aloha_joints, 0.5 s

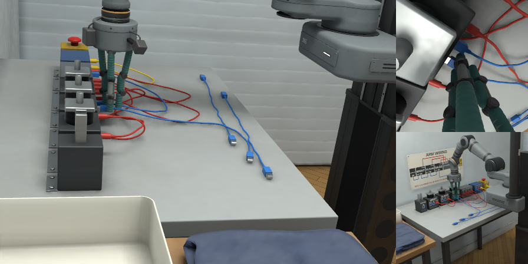R joints -2 1 53 89 -12 44 4, 638 11 56, 0 -1 -100, -24 -97 1, 20. Torso joints 791. Base. Camera 751 1243 495, -24 -90 -37, -97 22 10
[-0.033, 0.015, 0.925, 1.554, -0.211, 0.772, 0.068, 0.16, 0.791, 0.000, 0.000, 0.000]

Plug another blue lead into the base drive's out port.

[-0.026, 0.011, 0.960, 1.466, -0.221, 0.827, 0.043, 0.12, 0.790, 0.000, 0.000, 0.000]
